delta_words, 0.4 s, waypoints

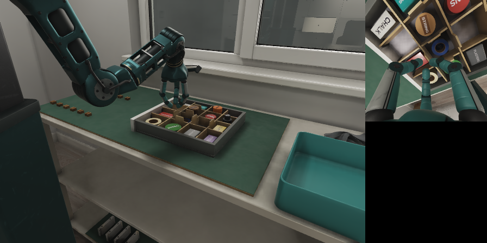R -26 310 802, -1 100 4, -13 4 -99, 17, tips 0 -17 153, 15 8 153, -15 8 153. Base. Camera 407, 0 43 90, 100 -1 0

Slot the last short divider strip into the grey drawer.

R up 8 tipaway 0t500500499i500500500m500500500 B500500500
